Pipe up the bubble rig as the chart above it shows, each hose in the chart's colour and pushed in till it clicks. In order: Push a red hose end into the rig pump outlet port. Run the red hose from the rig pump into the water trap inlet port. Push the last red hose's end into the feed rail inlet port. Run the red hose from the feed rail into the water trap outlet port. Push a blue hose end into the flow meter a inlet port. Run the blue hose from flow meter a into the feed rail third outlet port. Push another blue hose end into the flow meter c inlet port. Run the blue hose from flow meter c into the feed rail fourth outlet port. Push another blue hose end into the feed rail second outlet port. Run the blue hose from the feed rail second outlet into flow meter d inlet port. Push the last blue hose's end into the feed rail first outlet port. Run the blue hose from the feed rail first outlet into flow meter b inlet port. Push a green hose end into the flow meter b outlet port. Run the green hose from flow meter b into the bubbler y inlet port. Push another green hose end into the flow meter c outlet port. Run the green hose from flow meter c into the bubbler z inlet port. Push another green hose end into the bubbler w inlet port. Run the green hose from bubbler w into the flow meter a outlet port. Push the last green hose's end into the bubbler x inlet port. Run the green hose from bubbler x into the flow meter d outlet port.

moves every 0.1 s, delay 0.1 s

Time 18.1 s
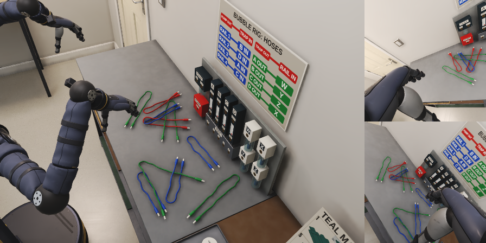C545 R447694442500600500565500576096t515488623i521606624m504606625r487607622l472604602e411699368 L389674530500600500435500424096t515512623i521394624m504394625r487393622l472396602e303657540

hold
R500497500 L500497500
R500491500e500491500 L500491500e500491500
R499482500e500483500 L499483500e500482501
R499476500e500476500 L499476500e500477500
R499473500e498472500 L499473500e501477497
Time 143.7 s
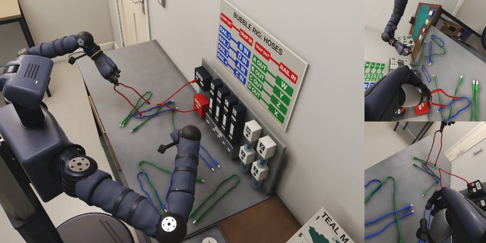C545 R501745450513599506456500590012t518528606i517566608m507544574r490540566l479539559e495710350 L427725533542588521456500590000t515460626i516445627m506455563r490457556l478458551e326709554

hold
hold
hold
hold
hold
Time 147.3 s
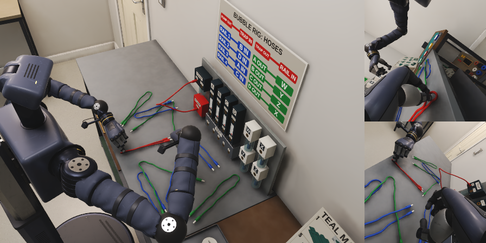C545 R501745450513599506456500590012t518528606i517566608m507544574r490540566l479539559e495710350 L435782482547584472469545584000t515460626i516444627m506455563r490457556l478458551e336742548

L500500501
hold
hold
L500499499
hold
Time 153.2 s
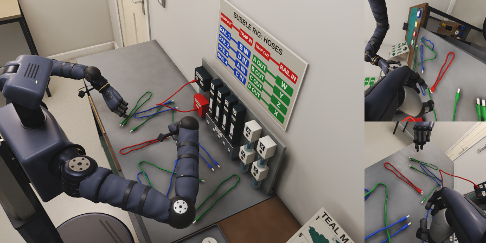C545 R496751468506600502457500590012t518528606i517566608m507544574r490540566l479539559e502714365 L436755515554582520466500594016t515475624i515431625m506457574r490460566l479461560e329719554

R489517546498501505500
R489517545498501505500
R489517545498501504500
R489517545499500504500
R489517545499500505500
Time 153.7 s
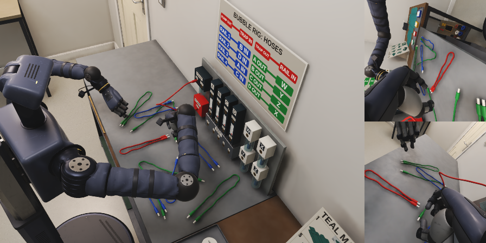C545 R490761492497600497458501591012t518528606i517566608m507544574r490540566l479539559e505719391 L436755515554582520466500594016t515475624i515431625m506457574r490460566l479461560e329719554

R489517545498501505500e493506547
R489517544498501504500
R490514539499501504500
R492512531499500503500
R495508521500500502500
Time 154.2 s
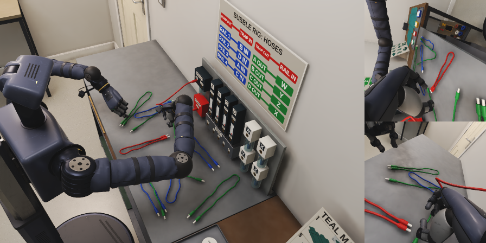C545 R484769515487599494459500591012t518528606i517566608m507544574r490540566l479539559e501723416 L436755515554582519466500594016t515475624i515431625m506457574r490460566l479461560e329719554

R497505513500500501500
R498502506
hold
hold
hold
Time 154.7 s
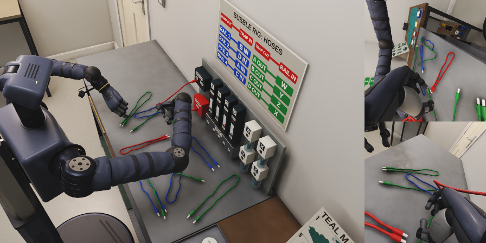C545 R482771520486599493459500591012t518528606i517566608m507544574r490540566l479539559e498725423 L436755515554582519466500594016t515475624i515431625m506457574r490460566l479461560e329719554

R503504494
R506509488
R508514483
R508515481
R507513484
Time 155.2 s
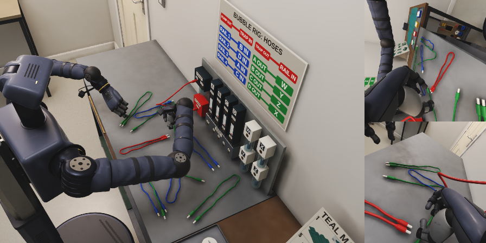C545 R485776513486599493459500591012t518528606i517566608m507544574r490540566l479539559e499728417 L436755515554582519466500594016t515475624i515431625m506457574r490460566l479461560e329719554

R505508489
R502504495
hold
hold
R497503500497500499500t500502499i501498499
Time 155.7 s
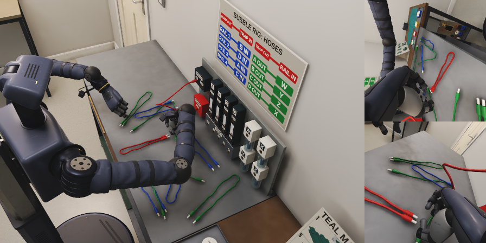C545 R487779510486599493459500591012t518528606i517566608m507544574r490540566l479539559e500729414 L436755515554582519466500594016t515475624i515431625m506457574r490460566l479461560e329719554

R493507499494500498500t500507498i501493497m500500498r500500499l500500499
R489511500492500496500t500502499i500498499m499500500r500499500l500499500e498493512
R486514500490500495500t501507498i501494498m500500498r500500498l500500499
R489517500492500496500t500498501i500500501m500500501r500500501l500500501
R493519499495500498500t500504499i501494499m500500499r500501499l500501499
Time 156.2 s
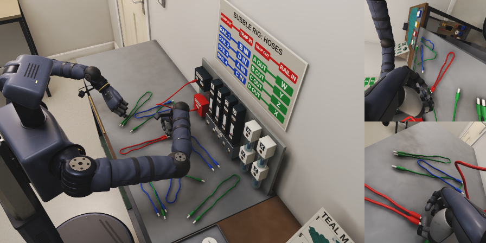C545 R482784510492598481459514590003t518534605i518560606m506544573r490540565l479539559e499727419 L436755515554582519466500594016t515475624i515431625m506457574r490460566l479461560e329719554

R498516499t499497502i499503502m500500502r500500501l500500501
R499509500
Rt500495503
Rt500495504i500501500
Rt500495504
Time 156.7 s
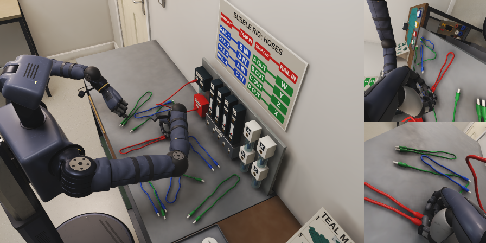C545 R481788510493597478459517590005t517534604i518563608m506544575r490540566l479539560e497729421 L436755515554582519466500594016t515475624i515431625m506457574r490460566l479461560e329719554

hold
Rt500495504
Rt501495505
R501505498498500500500
R501505498497500499500t501494505
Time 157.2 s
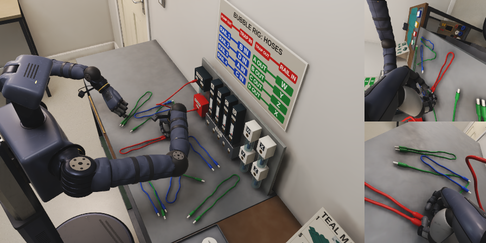C545 R481788510493597478459517590006t517533604i518563608m506544575r490540566l479539560e497729421 L436755515554582519466500594016t515475624i515431625m506457574r490460566l479461560e329719554

R500505498496500499500t500494505
R500505497496500499500
hold
hold
hold
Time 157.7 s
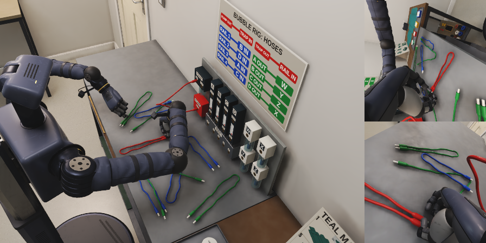C545 R481788510495596473460522589009t517529606i518563608m506544575r490540566l479539560e497727424 L436755515554582519466500594016t515475624i515431625m506457574r490460566l479461560e329719554

Rt501497504
hold
Rt501498504
R500506499t501498503
R499506501t501499503
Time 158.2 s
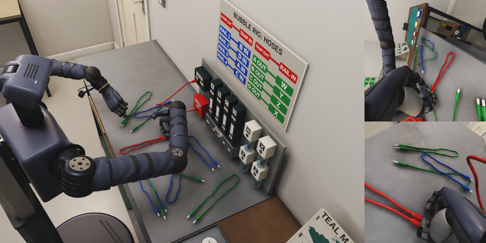C545 R481788510495596473460522589009t517530607i518563608m506544575r490540566l479539560e497727424 L436755515554582519466500594016t515475624i515431625m506457574r490460566l479461560e329719554

R499506499
R501507494t500500502
Rt500501501
R500506498
R499506500t500499502
